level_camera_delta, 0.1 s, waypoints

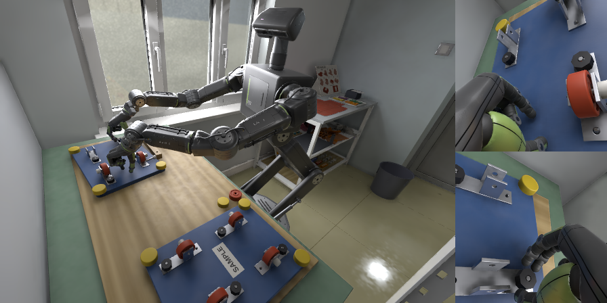R -493 518 906, 0 100 0, -96 0 -29, 29, tips 15 25 125, 24 68 125, 7 69 125, -10 40 66, -21 39 60. L -370 525 675, -1 100 0, 93 1 -38, 15, tips 15 -25 124, 15 -67 125, 6 -44 74, -9 -40 66, -21 -39 59. Base. Camera 565, 4 52 85, 100 -8 0

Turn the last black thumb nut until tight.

R496501494500502500501t500500500i500500500m500499500r500500500l500500499 L503513499500500499485t503496500i500500500m500500500r500500500l500500501 B500500500
